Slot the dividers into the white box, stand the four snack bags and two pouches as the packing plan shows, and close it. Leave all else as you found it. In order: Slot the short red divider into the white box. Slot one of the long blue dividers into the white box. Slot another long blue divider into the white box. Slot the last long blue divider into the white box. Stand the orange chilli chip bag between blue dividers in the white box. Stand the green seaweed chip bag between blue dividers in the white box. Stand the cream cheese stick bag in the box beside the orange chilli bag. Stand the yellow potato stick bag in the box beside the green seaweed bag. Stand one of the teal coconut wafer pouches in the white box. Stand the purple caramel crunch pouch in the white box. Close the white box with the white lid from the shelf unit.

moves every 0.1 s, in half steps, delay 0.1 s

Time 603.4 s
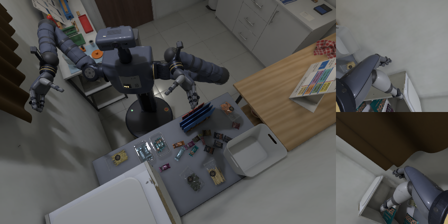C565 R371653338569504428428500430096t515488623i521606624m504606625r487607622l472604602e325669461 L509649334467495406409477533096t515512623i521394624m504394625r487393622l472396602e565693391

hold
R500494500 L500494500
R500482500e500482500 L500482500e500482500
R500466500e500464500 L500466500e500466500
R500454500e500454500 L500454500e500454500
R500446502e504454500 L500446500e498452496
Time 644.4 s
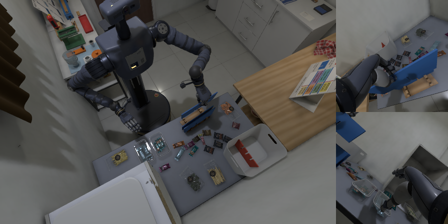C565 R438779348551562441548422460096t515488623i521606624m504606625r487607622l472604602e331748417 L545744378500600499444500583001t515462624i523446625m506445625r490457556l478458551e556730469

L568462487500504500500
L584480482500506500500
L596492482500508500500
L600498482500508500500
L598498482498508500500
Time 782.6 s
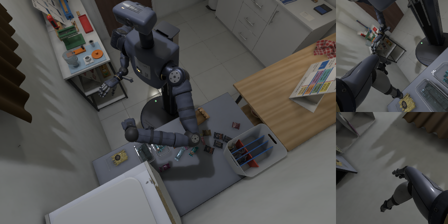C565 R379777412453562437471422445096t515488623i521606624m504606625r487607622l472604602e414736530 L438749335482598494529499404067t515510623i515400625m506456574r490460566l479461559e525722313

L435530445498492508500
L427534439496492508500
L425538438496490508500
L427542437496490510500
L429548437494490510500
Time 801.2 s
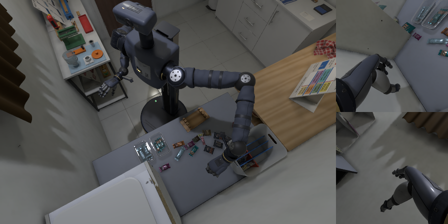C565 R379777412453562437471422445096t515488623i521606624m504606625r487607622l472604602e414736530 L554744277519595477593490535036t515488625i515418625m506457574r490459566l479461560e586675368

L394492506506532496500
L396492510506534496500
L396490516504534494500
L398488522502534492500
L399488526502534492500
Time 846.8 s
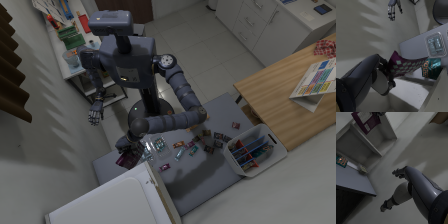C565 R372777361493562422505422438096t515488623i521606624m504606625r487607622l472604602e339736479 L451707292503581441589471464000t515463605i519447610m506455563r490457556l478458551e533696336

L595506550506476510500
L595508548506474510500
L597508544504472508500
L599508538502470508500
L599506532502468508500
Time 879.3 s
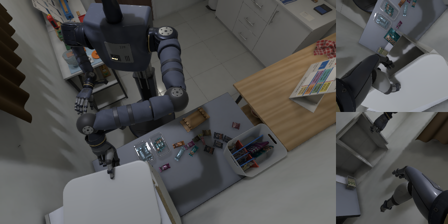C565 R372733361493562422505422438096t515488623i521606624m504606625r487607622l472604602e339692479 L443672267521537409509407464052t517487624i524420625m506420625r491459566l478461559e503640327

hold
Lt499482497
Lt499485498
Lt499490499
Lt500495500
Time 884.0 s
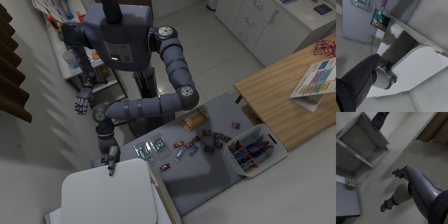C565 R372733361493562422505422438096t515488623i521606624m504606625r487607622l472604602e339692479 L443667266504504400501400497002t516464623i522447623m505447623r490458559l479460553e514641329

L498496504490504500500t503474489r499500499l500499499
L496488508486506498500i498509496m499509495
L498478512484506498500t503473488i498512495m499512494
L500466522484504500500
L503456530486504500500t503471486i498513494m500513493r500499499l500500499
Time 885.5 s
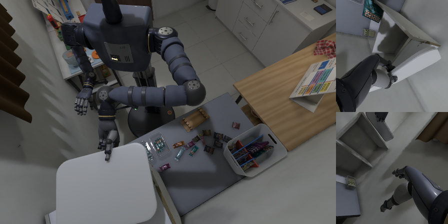C565 R372733360493562422505422438096t515488623i521606624m504606625r487607622l472604602e339692479 L444651276498483401500401517001t517464624i525448623m509446624r490457556l478459551e519635331

Lt504466482i496511495m496515491 B500500519
L502500500 B500500531
B500500543
L506500500 B500500554
R504500500 Li497513495m499514493 B500500563
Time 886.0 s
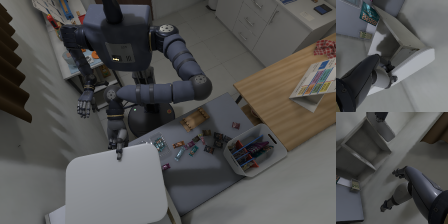C565 R378733355500562421510422438096t515488623i521606624m504606625r487607622l472604602e336692470 L457651277506483402499401517001t516463624i524447624m506447623r490457556l478459551e527635338

L504498502 B500500570
B500500574
B500500577
L500498502498500500500 B500500578
R500498500 B500500577
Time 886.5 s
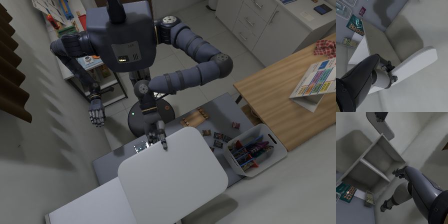C565 R404733340523562425527422444096t515488623i521606624m504606625r487607622l472604602e330692435 L502651289534483407494401516001t517463624i524447624m507447623r490457556l478459551e553635371

B500500573
B500500568
B500500560
B500500551
B500500540
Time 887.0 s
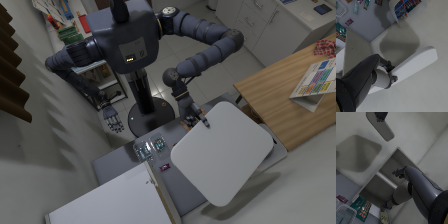C565 R427733334539562432539422452096t515488623i521606624m504606625r487607622l472604602e332693413 L534651307555483418491401514001t517463624i524447624m507447623r490457556l478459551e564635395

L496500498 B500500528
R496500500 B500500515
L496498498
R496500500 L496498498
hold
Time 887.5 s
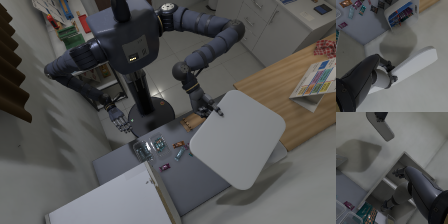C565 R435733333545562436544422455096t515488623i521606624m504606625r487607622l472604602e334692403 L545651316562483423490401513001t517463624i524447624m507447623r490457556l478459551e566635406

hold
hold
hold
hold
hold
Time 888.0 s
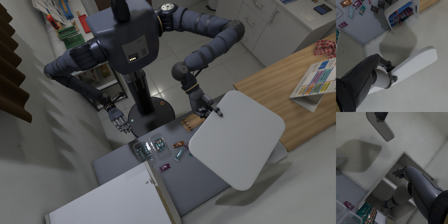C565 R435733334545562436544422455096t515488623i521606624m504606625r487607622l472604602e334692403 L544651316562483423490401513001t517463624i524447624m507447623r490457556l478459551e566635406

hold
hold
L516522510
L536548519498504500500
L551568529
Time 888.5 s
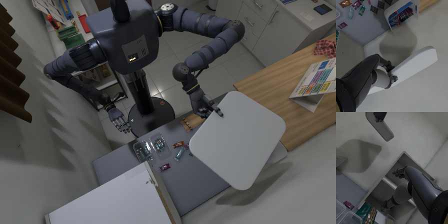C565 R435733333545562436543422455096t515488623i521606624m504606625r487607622l472604602e333692403 L547656317561483423490401514001t517464624i524447624m507447623r490457556l478459551e569638410

L559574533498506500500
L559578535500506500500
L557580533500506500500
L555580533498508500500
L557578533498508500500
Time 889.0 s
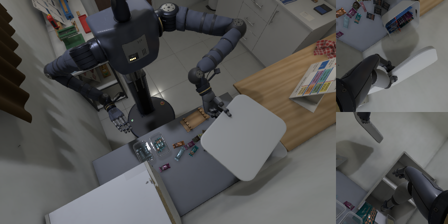C565 R435733333545562436544422455096t515488623i521606624m504606625r487607622l472604602e333692403 L563677326557483419491401515001t517464624i524447624m507447623r490457556l478459551e577650428

L559578533498510500500
L561580533498510500500
L561580535500512500500
L559578535500514500500
L559578533498514502500
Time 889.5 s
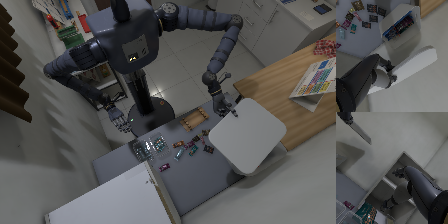C565 R435733334545562436544422455096t515488623i521606624m504606625r487607622l472604602e333692403 L577697333549483415493402516001t517464624i524447624m507447623r490457556l478459551e579657443

L559578533498514502500
L559580533498514502500
L559580533498514500500
L561578533498514500500
L559576531498514502500
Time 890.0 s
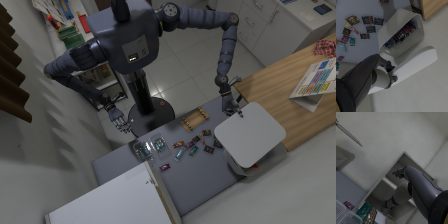C565 R435733334545562436544422455096t515488623i521606624m504606625r487607622l472604602e333692403 L593718342538482409497402518001t517463624i524447624m507447623r490457556l478459551e578664456

L553570529498514502500
L545562525498512500500
L538552521498510500500
L530542515498508500500
L526532513500506500500
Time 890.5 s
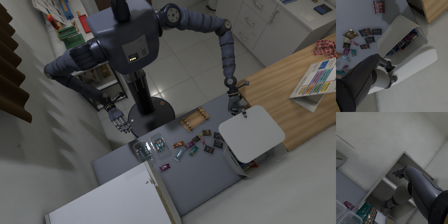C565 R435733334545562436544422455096t515488623i521606624m504606625r487607622l472604602e333692403 L606737349527482406501402519001t517464624i524447624m507447623r490457556l478459551e571682464

L524528514500504500500
L524526514498504498500
L522528514498504500500
L522524512496504500500t505466482i496512494m497515491
L518518508
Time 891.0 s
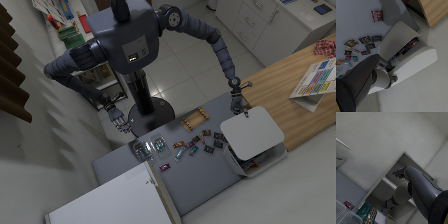C565 R435733334545562436544422455096t515488623i521606624m504606625r487607622l472604602e333692403 L612745353523482404502402519001t517463624i524447624m508447623r490457556l478459551e562697465

L508510504
L502500500
hold
hold
hold
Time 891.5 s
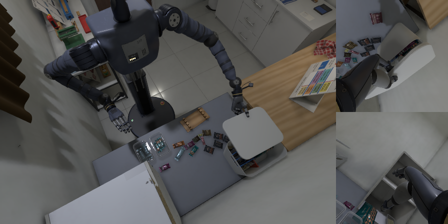C565 R435733334545562436544422455096t515488623i521606624m504606625r487607622l472604602e334692403 L613746353523481405502402520001t518463624i522447624m508447623r490457556l478459551e560699464

hold
hold
L498498498500502500500
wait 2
L500502498
L506522488500498492500
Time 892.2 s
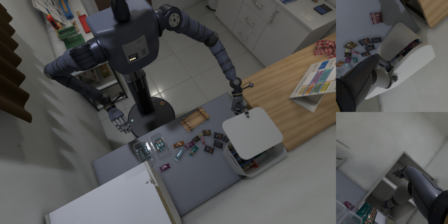C565 R435733334545562436544422455096t515488623i521606624m504606625r487607622l472604602e334692403 L613747353522482404502402519001t518463624i522447624m508447623r490457556l478459551e561699464

L509546474504496486500
L509562468506494484500
L509562470504494486500t503467483m497515491
L506554478502496490500
L504542488502498494500
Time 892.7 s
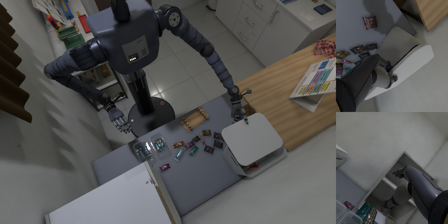C565 R435733333545562436544422455096t515488623i521606624m504606625r487607622l472604602e333692403 L615761346523482404490402516001t517463624i522446624m506448623r490457556l478459551e553710449

L502532498
L500524500m500513493
L498518500
L500510500t502475489i499510496m500510495
L500506500t501491497i500503499m500503498
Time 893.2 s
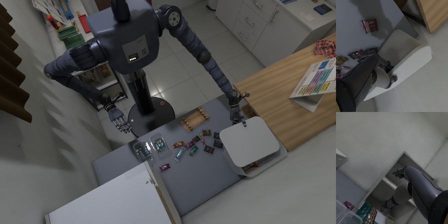C565 R435733334545562436544422455096t515488623i521606624m504606625r487607622l472604602e334692403 L616767345524483404488402515001t517463624i522446624m505448623r490457556l478459551e549712443

Lt500501500i500499500m500499500
L500504500t500502500i500498500m500498500
L502504500t500500499i500499500m500499500
L502506498t500500499i500499500m500499500
Lt500505500i500495500m500495500r500500501
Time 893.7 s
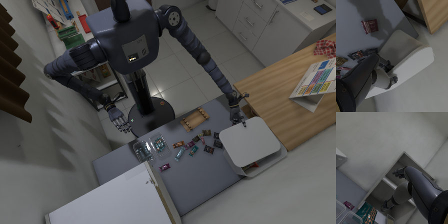C565 R435733334545562436544422455096t515488623i521606624m504606625r487607622l472604602e334692403 L616768345524482404488402515006t517466624i522444625m504446623r490457556l478459551e549713441

L500504498t500510500i500489500m501487501r500502504l501501504
Lt499509501i501490501m501488502r500501503l500501503
Lt499504501r500503504l501503504
Lr500501505l501502503
Lm501500501l501501503
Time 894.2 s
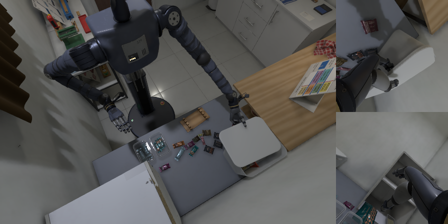C565 R435733334545562436544422455096t515488623i521606624m504606625r487607622l472604602e334692403 L616769345524482404488402515027t516475624i523434625m505433625r490460561l478461555e548712439

Lr500499503
Lm501500500r500500502l500500502
Lr500500502
hold
Ll500499501
L500502502
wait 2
